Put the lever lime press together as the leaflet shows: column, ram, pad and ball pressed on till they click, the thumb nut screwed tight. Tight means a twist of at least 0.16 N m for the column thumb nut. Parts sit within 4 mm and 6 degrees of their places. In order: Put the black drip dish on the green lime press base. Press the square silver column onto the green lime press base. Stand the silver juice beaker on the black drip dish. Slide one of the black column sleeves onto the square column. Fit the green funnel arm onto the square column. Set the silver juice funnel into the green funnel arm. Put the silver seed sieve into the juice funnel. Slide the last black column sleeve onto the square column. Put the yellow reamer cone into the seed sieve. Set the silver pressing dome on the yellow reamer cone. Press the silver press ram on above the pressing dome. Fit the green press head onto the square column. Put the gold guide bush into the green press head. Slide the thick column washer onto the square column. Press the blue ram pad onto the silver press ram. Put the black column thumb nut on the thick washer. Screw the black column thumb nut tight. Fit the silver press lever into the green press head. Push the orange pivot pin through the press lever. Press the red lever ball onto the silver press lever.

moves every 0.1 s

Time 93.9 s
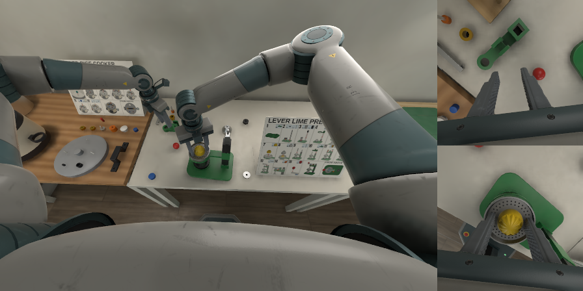C558 R482641330501600500592499539057e560544338 L435645374505600506579500438042e374544318

R501488499 L507498508500499501500
R501475499 L514497518499498501500
R501458501 L524496532498497501500
R505451505 L532495543498495502500
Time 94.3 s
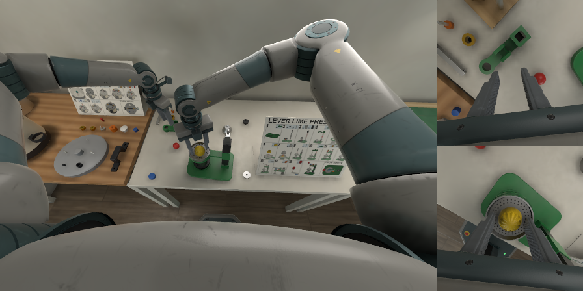C558 R482635330501600500592499539057e561540338 L439645379504600505580500440042e378544322

R514463521500498500500 L538495551498495502500
R525483537500496500500 L541494554498494502500
R533506549500495500500 L540494552498494502500
R536520554500494500500e530516500 L537495547498495502500
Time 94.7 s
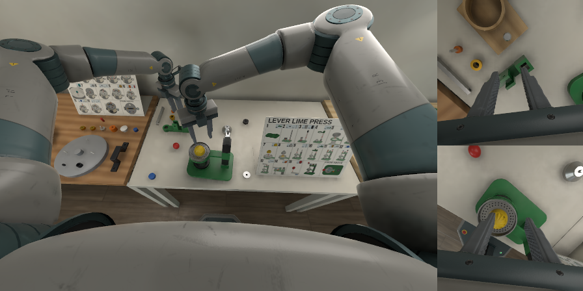C558 R487627339501600500591499542057e568535338 L450643395502600502583499445042e396547333

R536529554500494500500 L529496537499496502500
R536533554501494500500 L521496526
R536535554501494500500 L512497515500498501500
R535536553501494501500
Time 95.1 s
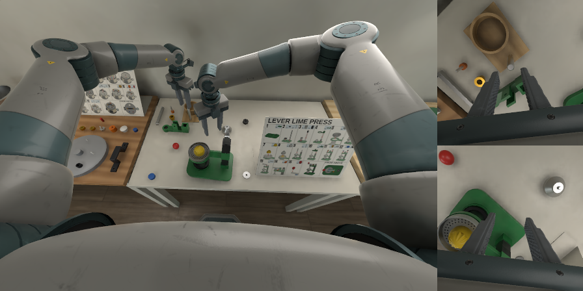C558 R498637356501600500588499547057e576542337 L457642405500600500585500448042e410549338

R536537553501494501500
R535537553501494501500
R534535550501494500500
R530532546501495500500
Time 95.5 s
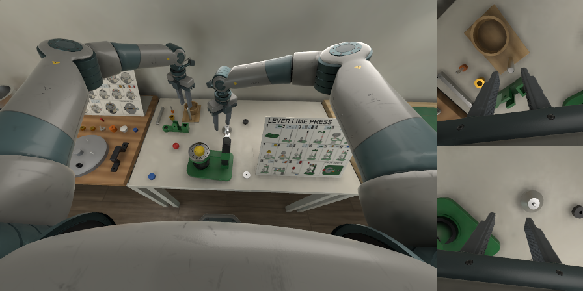C558 R509649373500600500585500553057e580552337 L458643406500600500586500448042e411549339

R524525536501496500500
R518518526
R510510515
R505504506501499500500
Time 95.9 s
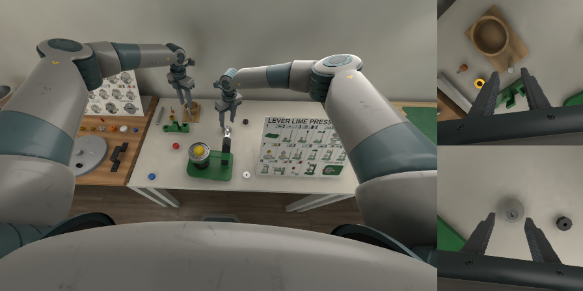C558 R515656383500600500583500556057e580557336 L458643406500600500586500448042e411549339

hold
hold
R501499499
hold
R501499499500500500528
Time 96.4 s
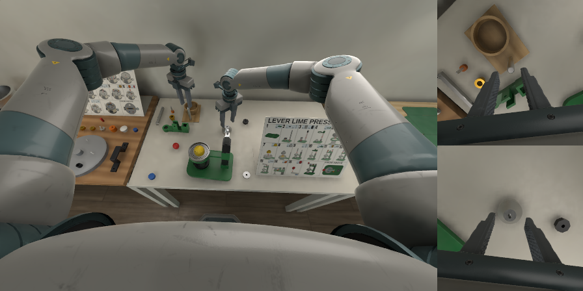C558 R516656384500600500582500557057e580558336 L458643406500600500586500448042e411549339

hold
hold
R500499499
R500501499
R500509499
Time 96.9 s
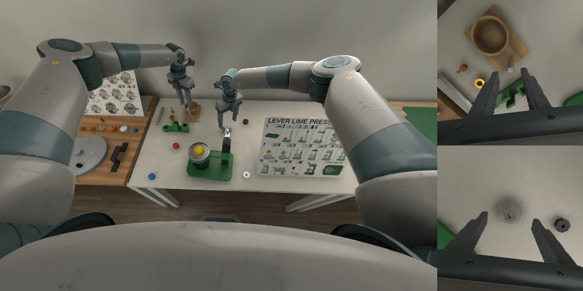C558 R516656384500600500582500557085e580558336 L458643406500600500586500448042e411549339

R500519499
R500529499
R501533499
R501532499
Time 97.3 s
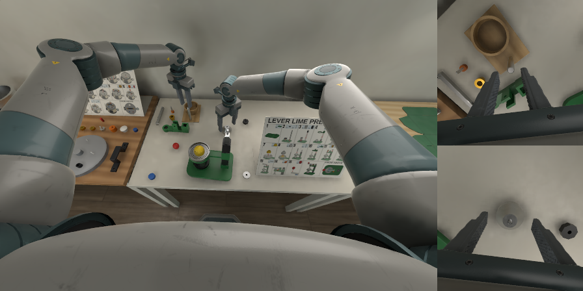C558 R516665384500600500582500557085e578563336 L458643406500600500586500448042e411549339

R501527499
R500518499
hold
hold
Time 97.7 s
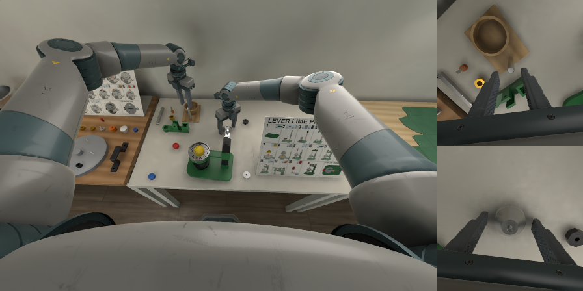C558 R516671384500600500582500557085e577568335 L458643406500600500586500448042e411549339

hold
hold
R501499499500500500460
R501499499500500500460
R501499499500500500460
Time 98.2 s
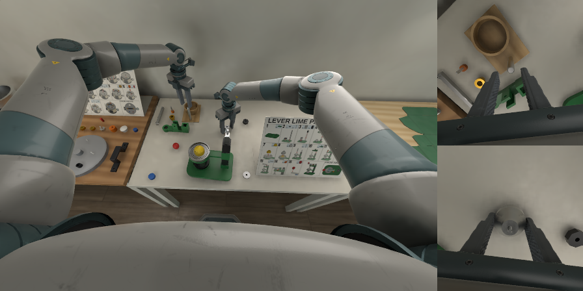C558 R516671384500600500582500557057e577568335 L458643406500600500586500448042e411549339

R500499499500500500490
R500497499500500500490
R499486497500500500490
R498472495
R493455487501498500500e508469504
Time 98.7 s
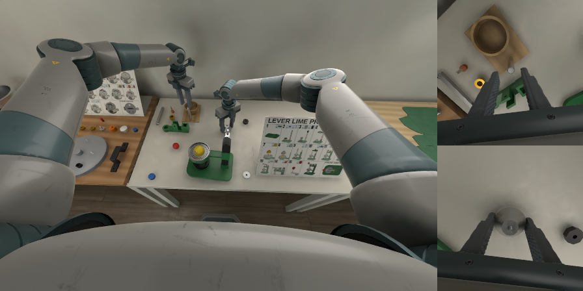C558 R515668383500600500582500557057e577566335 L458643406500600500586500448042e411549339

R488443477500496500500e509461504
R483435469500493500500e507457504
R480433464499492500500e504456502 Le504500501
R477434460499491499500
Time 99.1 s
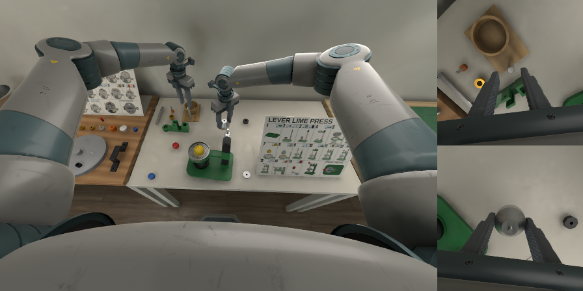C558 R510647375500600501578499562057e581551337 L458642406500600500586500448042e411548339

R475436458499491499500
R473440454499491499500
R471444450499491500500
R468451445499491500500
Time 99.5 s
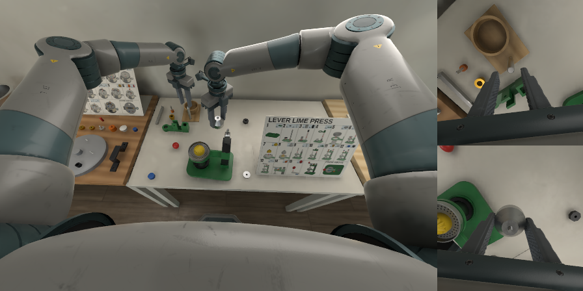C558 R502630363501600501573499569057e579538337 L458641406500600500586500448042e411548339

R466459441499491500500
R463473438499491499500
R461487435499491499500
R463503438499492499500
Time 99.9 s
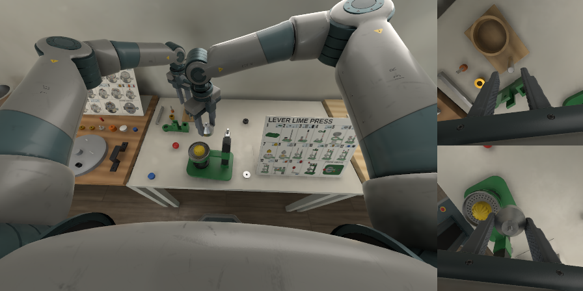C558 R491620345501600500566499575057e572531337 L458641406500600500586500448042e411548339

R467514444499493500500e464507503
R477521460e471511502
R487522476e483514502
R495517489
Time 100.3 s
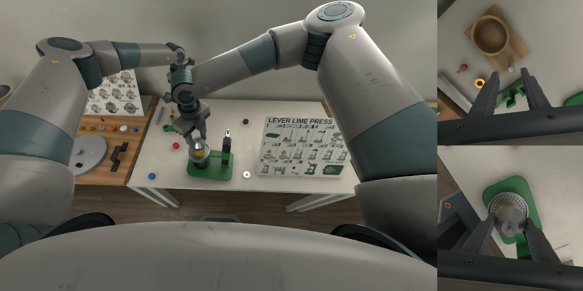C558 R482626331502600500561499579057e562534338 L458642406500600500586500448042e412549339

hold
hold
R501500498
hold
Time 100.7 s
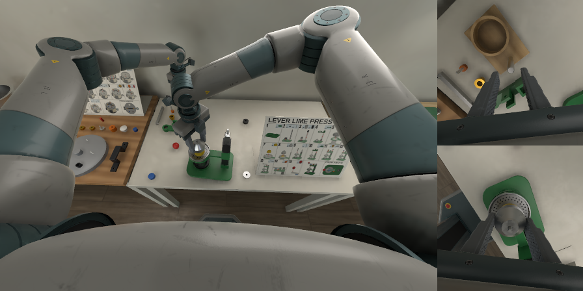C558 R481629330501600500561500579057e561535338 L458642406500600500586500448042e411548339

hold
R501503499
R501508499501499500500
R501511499
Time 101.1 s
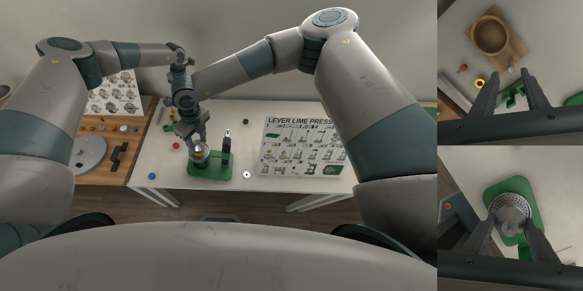C558 R481630330501600500561499579057e561536338 L458642406500600500586500448042e411548339

R501512499
R501514499
R501516499
R501515499
